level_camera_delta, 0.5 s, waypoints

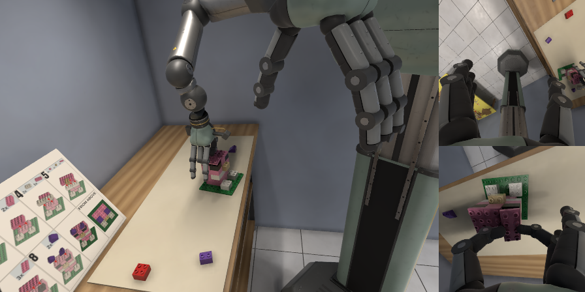R -80 430 728, 7 99 16, -40 17 -90, 17, tips 0 -19 128, 23 86 141, 0 16 132, -23 86 141. L 91 103 263, 0 100 0, -61 0 79, 126, tips 0 76 145, 23 -74 147, 0 -74 147, -23 -74 147. Base. Camera 555, -5 46 88, 99 11 0

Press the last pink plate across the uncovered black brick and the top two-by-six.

R500501501492499503485t500503498i500501500m500495497r500502499 L500500500500500500500 B500500500
